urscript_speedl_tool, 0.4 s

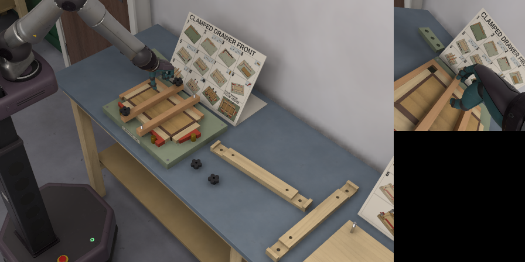R -147 1304 1562, 0 100 0, 57 0 82, 53, tips 15 13 124, 24 80 125, 6 81 125, -10 40 66, -21 39 60. Base. Camera 1440, 0 71 70, 100 0 0

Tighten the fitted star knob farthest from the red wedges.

speedl(in_tool([-0.030, 0.089, -0.006, -0.01, 0.01, -1.19]), a=5)
rq_move(115)
set_thumb([0.000, 0.000, 0.000])
set_index([0.000, 0.000, 0.000])
set_middle([0.000, 0.000, 0.000])
set_ring([0.000, 0.000, 0.000])
set_little([0.000, 0.000, 0.000])
set_base([0.000, 0.000, 0.000])
